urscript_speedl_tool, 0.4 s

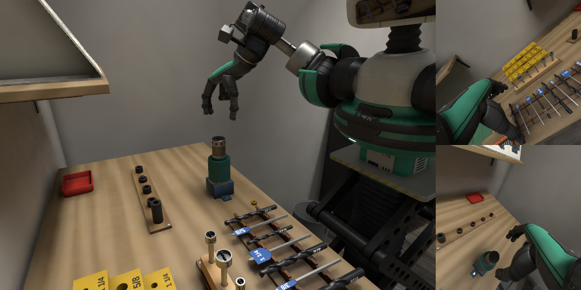R 2 155 622, -8 99 -8, -70 0 71, 71, tips 15 4 125, 24 90 125, 6 90 125, -10 40 66, -22 39 60. L 244 145 186, 0 100 0, 92 0 40, 96, tips 15 12 123, 21 -106 124, 4 -106 125, -13 -107 122, -28 -104 102. Base. Camera 1247, -1 37 93, 100 2 0

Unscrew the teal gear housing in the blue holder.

speedl(in_tool([0.000, 0.000, 0.000, 0.00, 0.00, 0.00]), a=5) # right
rq_move(65) # right
set_thumb([0.000, 0.000, 0.000]) # right
set_index([0.000, 0.000, 0.000]) # right
set_middle([0.000, 0.000, 0.000]) # right
set_ring([0.000, 0.000, 0.000]) # right
set_little([0.000, 0.000, 0.000]) # right
speedl(in_tool([0.000, 0.000, 0.000, 0.00, 0.00, 0.00]), a=5) # left
rq_move(0) # left
set_thumb([0.000, 0.000, 0.000]) # left
set_index([0.000, 0.000, 0.000]) # left
set_middle([0.000, 0.000, 0.000]) # left
set_ring([0.000, 0.000, 0.000]) # left
set_little([0.000, 0.000, 0.000]) # left
set_base([0.032, -0.011, 0.139])
